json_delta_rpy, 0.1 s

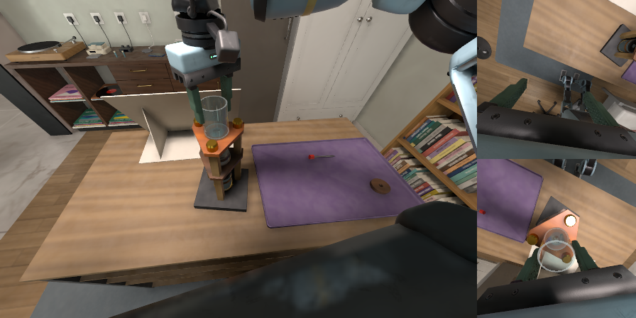R 496 -46 314, 0 0 -100, -44 90 0, 59. L 329 300 383, 0 0 -100, 0 -100 0, 110. Base. Camera 196 -20 504, 63 -17 -76, -26 -97 0

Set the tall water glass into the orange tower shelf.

{"right": {"position": {"x": -0.1, "y": 0.1, "z": -1.0}, "rotation": {"roll": 0.1, "pitch": -0.2, "yaw": 0.0}, "grip": 0.62}}
